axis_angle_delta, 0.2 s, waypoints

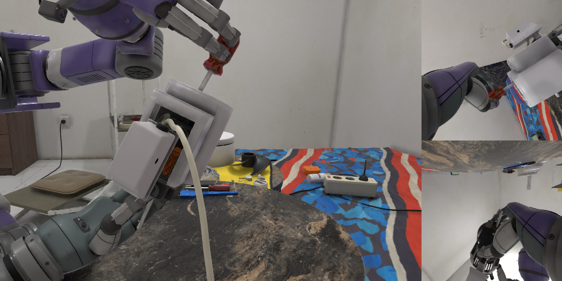R 702 109 240, 55 46 70, -41 88 -26, 76, tips 22 4 124, 21 95 125, 5 95 125, -13 94 122. L 740 168 404, 35 79 -50, -88 46 11, 19, tips 15 -30 124, 24 -64 125, 6 -64 124, -10 -43 55. Camera 960 -124 375, -60 77 -23, 79 62 2

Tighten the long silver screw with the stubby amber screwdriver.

right position: 0.0 0.0 0.2; rotation: 0.55 -0.81 -0.20 0.2; gripper: 6.1; thumb: -0.2 5.9 -1.8; index: -0.1 -3.9 -0.3; middle: 0.1 -2.0 -0.2; ring: 0.1 -0.9 0.0
left position: -0.4 -0.3 0.0; rotation: 0.61 -0.48 0.62 4.2; gripper: 0.4; thumb: 0.2 -1.4 -0.4; index: -0.1 1.0 -0.3; middle: 0.0 0.5 -0.2; ring: 0.0 0.0 0.0
